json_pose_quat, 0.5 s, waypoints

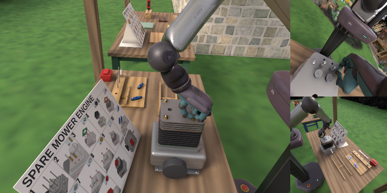R 375 3 217, 0 -1 -100, -99 15 0, 0, tips 12 37 106, 19 54 108, 7 45 63, -10 42 56, -22 41 51. Base. Camera 512 459 628, 3 -81 -59, -100 -6 3
{"arm": {"position": [0.375, 0.003, 0.217], "rotation": [0.004, 0.651, -0.759, 0.002], "gripper": 0.000, "thumb": [0.012, 0.037, 0.106], "index": [0.019, 0.054, 0.108], "middle": [0.007, 0.045, 0.063], "ring": [-0.010, 0.042, 0.056], "little": [-0.022, 0.041, 0.051]}, "base": [0.000, 0.000, 0.000]}

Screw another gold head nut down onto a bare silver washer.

{"arm": {"position": [0.378, 0.001, 0.215], "rotation": [0.004, 0.645, -0.764, 0.002], "gripper": 0.007, "thumb": [0.013, 0.029, 0.106], "index": [0.018, 0.063, 0.108], "middle": [0.007, 0.044, 0.066], "ring": [-0.010, 0.042, 0.058], "little": [-0.021, 0.041, 0.052]}, "base": [0.000, -0.001, 0.000]}
